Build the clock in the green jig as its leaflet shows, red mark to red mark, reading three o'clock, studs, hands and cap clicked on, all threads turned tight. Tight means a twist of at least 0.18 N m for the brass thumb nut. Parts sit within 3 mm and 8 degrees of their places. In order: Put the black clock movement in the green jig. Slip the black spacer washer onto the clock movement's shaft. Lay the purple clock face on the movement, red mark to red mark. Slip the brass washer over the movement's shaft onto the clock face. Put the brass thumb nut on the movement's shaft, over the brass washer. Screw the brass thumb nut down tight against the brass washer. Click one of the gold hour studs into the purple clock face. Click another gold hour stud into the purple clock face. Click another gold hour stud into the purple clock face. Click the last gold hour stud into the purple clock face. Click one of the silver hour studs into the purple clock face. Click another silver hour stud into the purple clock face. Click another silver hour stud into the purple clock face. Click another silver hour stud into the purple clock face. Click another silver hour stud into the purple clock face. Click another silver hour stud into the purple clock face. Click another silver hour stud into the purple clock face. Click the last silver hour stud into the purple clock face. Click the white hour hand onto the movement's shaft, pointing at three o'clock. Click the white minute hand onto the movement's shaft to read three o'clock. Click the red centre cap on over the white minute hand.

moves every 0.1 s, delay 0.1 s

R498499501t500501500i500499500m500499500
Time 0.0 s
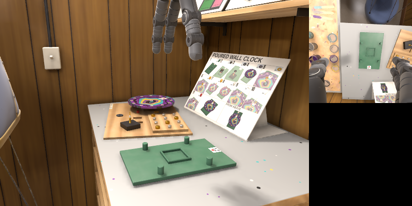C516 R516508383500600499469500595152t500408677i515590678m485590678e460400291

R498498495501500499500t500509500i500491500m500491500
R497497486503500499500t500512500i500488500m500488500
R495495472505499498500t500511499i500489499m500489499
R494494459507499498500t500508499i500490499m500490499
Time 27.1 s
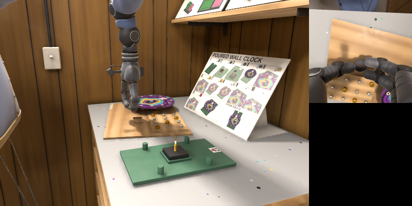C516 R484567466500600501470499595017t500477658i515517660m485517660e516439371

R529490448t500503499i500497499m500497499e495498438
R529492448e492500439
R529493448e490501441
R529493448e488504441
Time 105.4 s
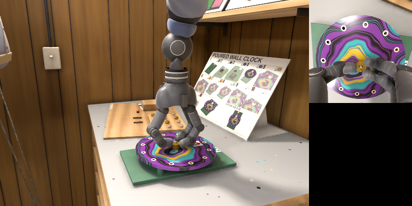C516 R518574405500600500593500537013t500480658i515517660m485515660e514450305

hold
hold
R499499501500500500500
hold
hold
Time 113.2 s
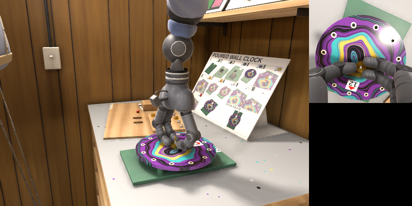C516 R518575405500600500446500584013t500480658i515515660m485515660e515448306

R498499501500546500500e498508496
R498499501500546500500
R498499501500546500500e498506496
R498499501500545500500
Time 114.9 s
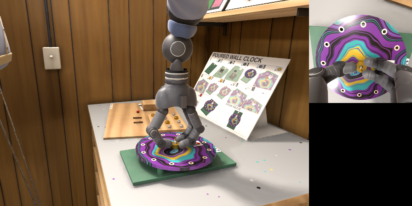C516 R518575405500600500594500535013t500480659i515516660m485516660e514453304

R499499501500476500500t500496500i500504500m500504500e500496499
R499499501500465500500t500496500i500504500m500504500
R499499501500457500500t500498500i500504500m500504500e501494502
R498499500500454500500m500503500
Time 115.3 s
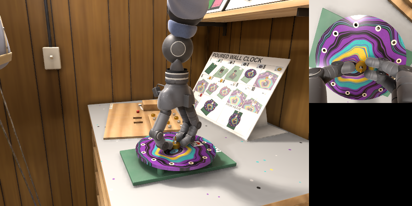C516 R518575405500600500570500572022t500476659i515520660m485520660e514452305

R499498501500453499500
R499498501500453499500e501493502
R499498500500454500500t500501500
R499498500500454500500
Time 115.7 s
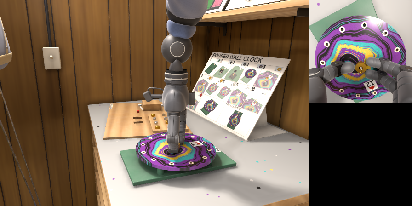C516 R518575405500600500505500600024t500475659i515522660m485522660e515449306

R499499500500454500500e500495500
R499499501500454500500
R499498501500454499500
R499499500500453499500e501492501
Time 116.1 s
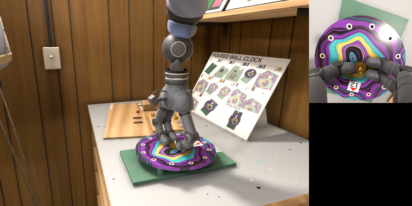C516 R518575405500600500439500579023t500476659i515522660m485522660e515446306

R499498501500453500500
R499498501500454500500
R499498501500454499500e501494502
R499498501500454499500
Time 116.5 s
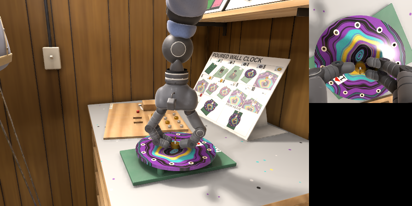C516 R518575405500600500402500519023t500476659i515522660m485522660e516443307

R499499501500454500500
R498500500500454500500e501493504
R499498501500453499500
R498498501500453499500
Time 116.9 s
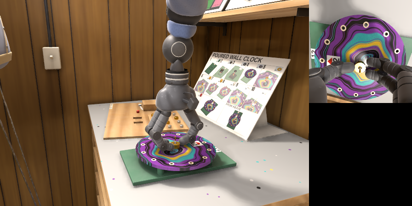C516 R518575405500600500413500450024t500476659i515522660m485522660e516439309

R498498500500454500500
R499499500500454500500e501492504
R499499500500454500500
R499498501500454499500
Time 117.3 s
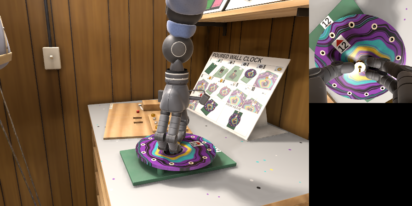C516 R518575405500600500468500405024t500476659i515522660m485522660e517435311

R499499501500454499500
R499499501500453500500e501492504
R499499500500453500500
R499498501500454499500
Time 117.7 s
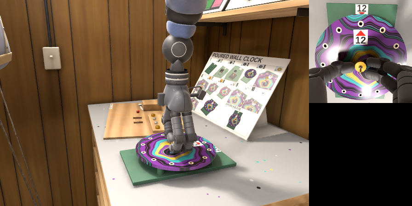C516 R518575405500600500538500408023t500476659i515522660m485522660e518432313

R498498501500454500500e501491505
R499498501500458500500e500500501
R499498500500466500500e498511492
R498499499500477500500
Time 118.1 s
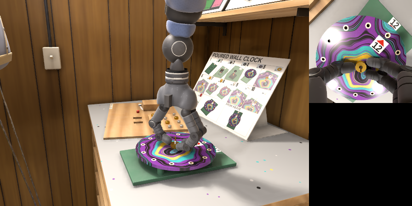C516 R518575405500600500587500451023t500476659i515522660m485522660e518429315

hold
R499499501500498500500
hold
hold
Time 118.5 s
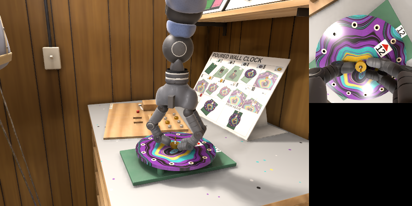C516 R518575405499600500593501464023t500476659i515522660m485522660e518431314

Rt500505500i500495500m500495500
R499499500500501499500
R499499500500502499500i500495500m500495500
R499498501500503500500t500498500i500495500m500495500
R499498501499505500500i500500499m500495500
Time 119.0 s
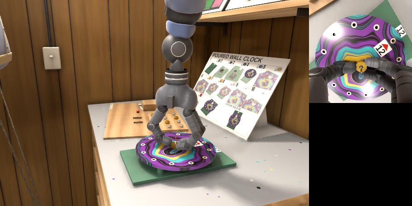C516 R518575405500600500593500463016t500480659i515518661m485518660e518431313

R499499500499509500500t500500499i500499499m500499499
R498499500500517500500t500505497i500497498m500498498
R498499501500525500500t500509496i500494498m500496497
R499499501500534500500t500509496i500493497m500494497
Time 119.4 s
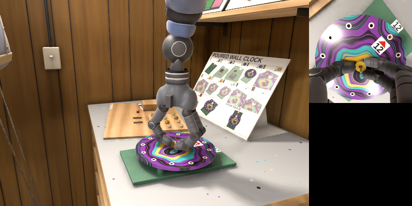C516 R518575405500600500586500448015t500478658i515517660m485515660e518432313

R499499500500542500500t500509496i500492497m500494497e498508493
R499499500500546500500
R499499500500546500500t500509496i500492497m500493497
R499499500500546500500e498508494
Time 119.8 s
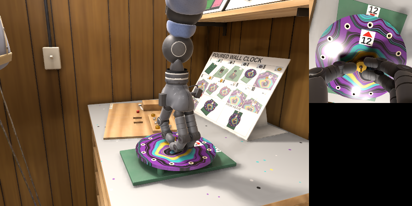C516 R518575405500600500541500409012t500480658i515516660m485515660e517436311

R499499500500546500500
R499499500500546500500
R499499499499546500500
R498499499499546500500
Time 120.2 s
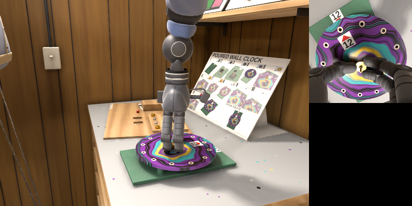C516 R518575405500600501472501404012t500480658i515516660m485514660e516439309

R498499500500546500500e499507497
R498499500500546500500
R498499499500546500500e499506496
R498499499500546501500
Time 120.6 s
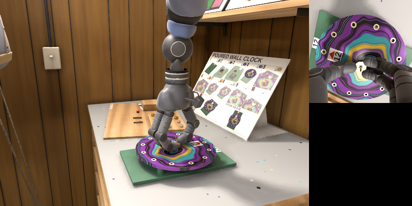C516 R518575405500600500416500446012t500480658i515515660m485514660e516443308

R497499499500546501500
R497499499500546500500e498508497
R497499500500546500500
R497500500500546501500
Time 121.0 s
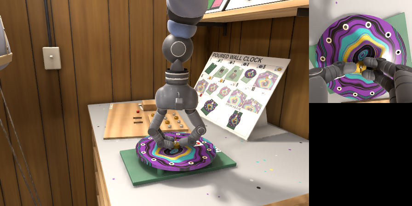C516 R518575405501600500401500514012t500480658i515515660m485514660e515446306

R497500500500546501500e498508496
R497500500500546500500
R497500500500546500500
R497499500500546501500e498507496
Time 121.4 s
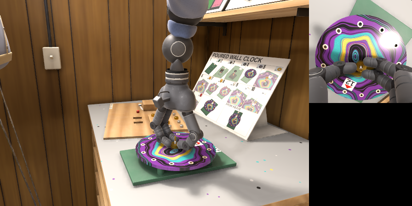C516 R518575405501600500434500575012t500480658i515515660m485514660e515449305

R497499500500546501500
R497500501500546500500
R497500501500546500500e498508497
R497499501500546500500
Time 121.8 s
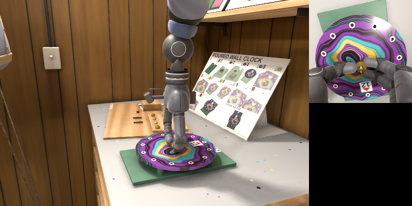C516 R518575405500600500499500600011t500481658i515515660m485514660e514452304

R497499501500546500500e498506497
R498499501500545500500
R498499501500545500500
R498499501500542500500e499500497
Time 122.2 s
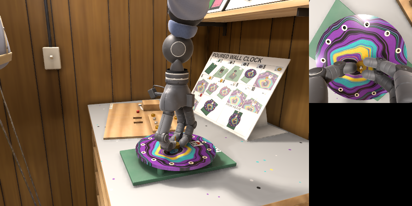C516 R518575405500600500565501576011t500481658i515515660m485514660e514454304

R498499501500534500500e502487501
R498499501500523499500
R499499501500510499500m500493495
R499499500500502500500
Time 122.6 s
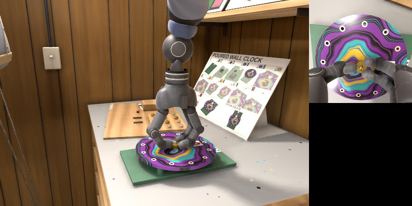C516 R518575405500600500594500534011t500481658i515515660m485514660e514452305

Rt500507497i500494497m500494496
Rt500506498
Rt500503499i500497499m500497498
R499499501500498500500t500501500i500499500m500499500
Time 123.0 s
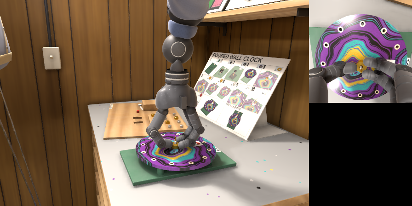C516 R518575405500600500595500532011t500481658i515515660m485514660e514452304

R498499501500494500500t500499500i500501500m500501500
R498499501500486499500t500497500i500502500m500503500e500498500
R499499501500475499500t500496500i500504500m500504500
R499499501500463500500t500495500i500506500m500507500e501494502
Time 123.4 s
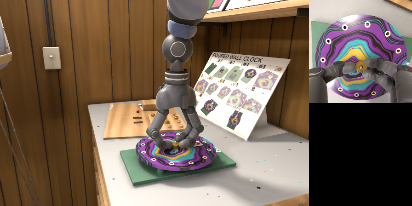C516 R518575405500600500588500547016t500478658i515518660m485516660e514452305

R499499501500455500500t500498500i500506500m500507500
R499498501500453499500i500503500
R498499500500453500500m500502500e500495500
R499498500500453500500
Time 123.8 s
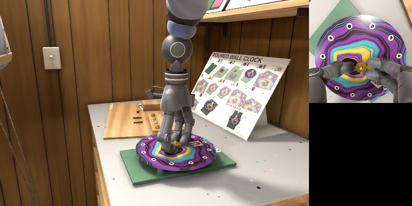C516 R518575405500600500539500592025t500475658i515523660m485523660e515449305

R499498501500453499500m500499500e501492502
R499499501500453499500
R500498501500453500500
R499498500500454500500e501493501
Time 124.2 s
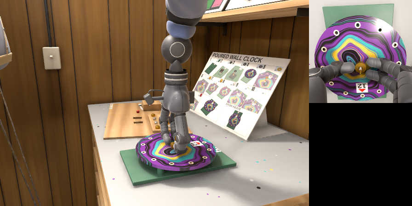C516 R518575405500600500468500595025t500476658i515523660m485523660e515446307

R499499500500454500500
R499498501500453499500
R499498501500453499500e501493503
R499498501500453500500
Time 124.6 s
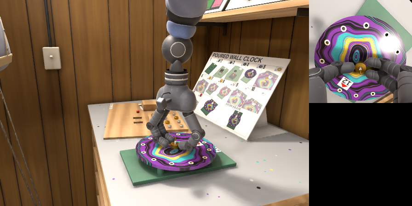C516 R518575405500600500413500550025t500476658i515523660m485523660e516443307

R499499501500453500500
R499499501500453499500e501493503
R499498501500453499500
R498498501500458500500
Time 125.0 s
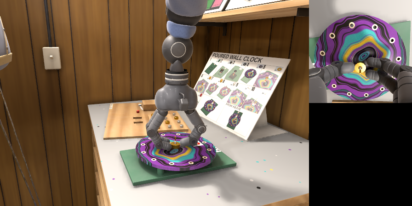C516 R518575405500600501402500479025t500475658i515523660m485523660e516439309

R498499500499467500500
R499499500500479499500e500497501
R499499500500491500500
hold
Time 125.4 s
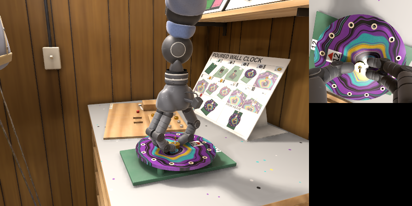C516 R518575405500600500420500440025t500475658i515523660m485523660e517437311

Rt500501500
Rt500500501i500499500m500499500
Rt500500501i500495500m500495500
Rt500499500
R499499501500501499500t500500499i500495500m500495500
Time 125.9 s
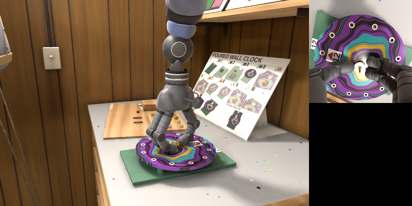C516 R518575405500600500420500440022t500475659i515520660m485520660e517436311

R499499501500502499500i500495500m500495500
R499498501500504500500i500495500m500495500
R499498500500507500500i500495500m500495500
R499499500500514500500i500495500m500495500
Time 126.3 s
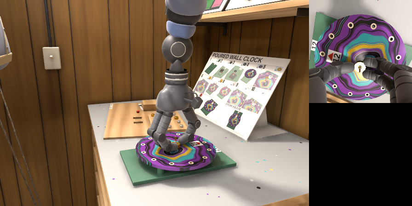C516 R518575405500600500417500444017t500475658i515515660m485515660e517437311

R498499500500522500500i500495500m500500499
R499499500500531500500t500504500i500499499m500498499e499506498
R499499501500539500500t500508498i500498498m500496498
R499499501500544500500t500511496i500496497m500492496
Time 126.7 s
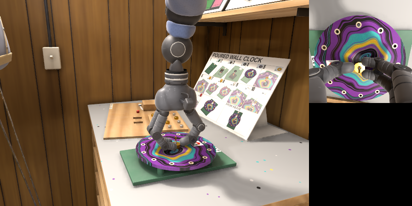C516 R518575405500600500402500480014t500476659i515511660m485514660e517438310

R499499500500546500500t500510495i500494496m500491495
R498499500500546500500t500510495i500492496m500489495e499507497
R498499501500546500500t500510496
R499499501500546500500i500492496e499507496
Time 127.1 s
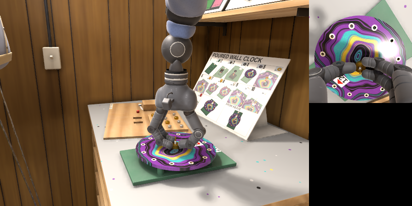C516 R518575405500600500412500548011t500479658i515511660m485514660e516442308

R499499500500546501500
R499499500500546501500e498508496
R499499500500546500500
R499499500500546500500e498508497
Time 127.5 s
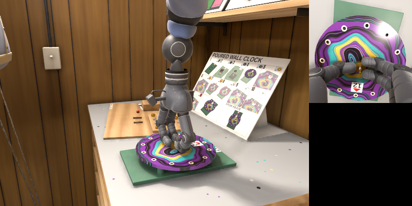C516 R518575405500600500465500594011t500479658i515512661m485514661e515445307

R498499500500546500500
R498499500500546500500e498507496
R498499500500546501500
R498499500500546501500
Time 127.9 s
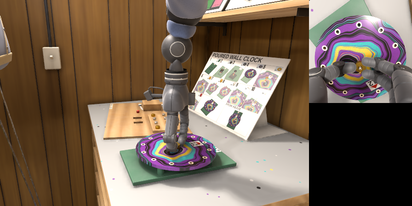C516 R518575405500600500534500594011t500479658i515512661m485514661e515448306

R498499499500546500500e498506497
R498499499500545500500
R498499499500538500500
R498500499500529500500
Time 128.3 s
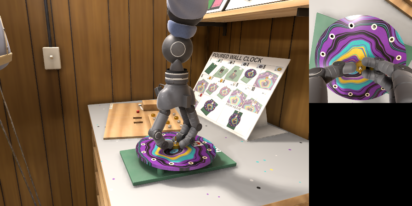C516 R518575405500600500586500551011t500479658i515512661m485514661e515450305

R498500499500517500500
hold
R498499499500501500500
R499499501m500487493
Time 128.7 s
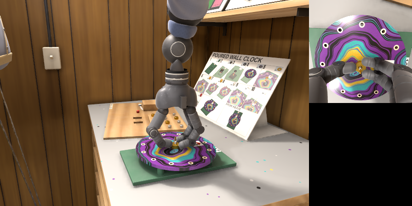C516 R518575405500600500595500531011t500479658i515512661m485514661e514452305

hold
hold
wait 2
R499498500500499500500t500508496i500493496m500489494
R499498500500496500500t500504498i500497498m500495497
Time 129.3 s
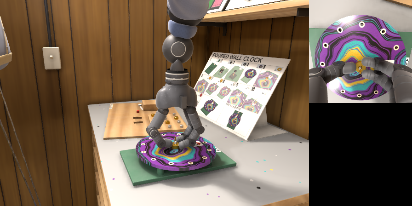C516 R518575405500600500595500531011t500479658i515512661m485514661e514452305

R498499500500489499500t500499500i500501500m500501500
R498499500500480499500t500498500i500502500m500502500
R499498500500468500500t500497500i500503500m500503500e500495500
R499499501500458500500t500496500i500504500m500504500
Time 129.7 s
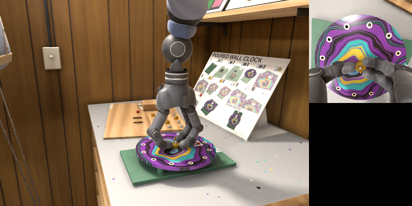C516 R518575405500600500585500553014t500477658i515514661m485515661e514452305

R499499502500454500500t500495500i500510500m500508500
R499498501500454500500i500509499m500506499e500494498
R499498500500454500500t500501500
R498498500500453500500t500503500i500501499
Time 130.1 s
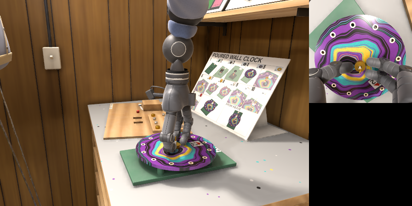C516 R518575405500600500531500595027t500473658i515523660m485522661e515449306

R499498501500457500500i500499500e500495499
R499498501500466499500
R499499501500478499500
R499499500500490500500
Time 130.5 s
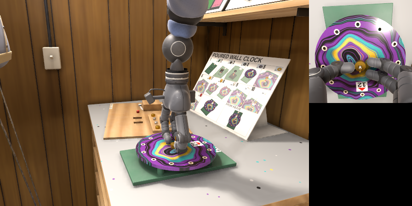C516 R518575405500600500473500596025t500476658i515523660m485523660e515447306

hold
hold
R498499501
hold
hold
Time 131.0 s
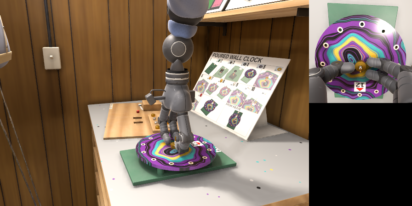C516 R518575405500600500468500595024t500476658i515523660m485523660e515447306

hold
R498499501
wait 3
Rt500504500i500495500m500495500
hold
Rt500504500i500495500m500495500
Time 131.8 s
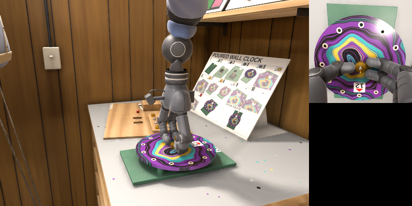C516 R518575405500600500469500595021t500477658i515521660m485521660e515447306

R499498501500501500500t500498500i500495500m500495500
Ri500495500m500495500
R499499501i500495500m500495500
R499499501500501500500i500495500m500498500
